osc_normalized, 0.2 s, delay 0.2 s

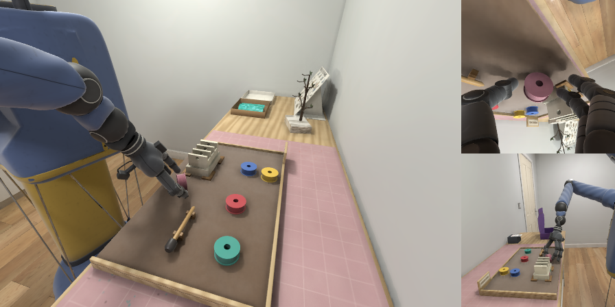R 516 78 57, 12 53 -84, -89 42 14, 86, tips 0 -50 177, 15 68 178, -15 49 178. Camera 934 -269 455, -48 73 -49, 83 56 3

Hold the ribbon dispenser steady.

[0.000, 0.001, 0.000, 0.000, 0.000, 0.000, -0.13, 0.000, 0.000, 0.000, 0.000, 0.000, 0.000, 0.000, 0.000, 0.000]
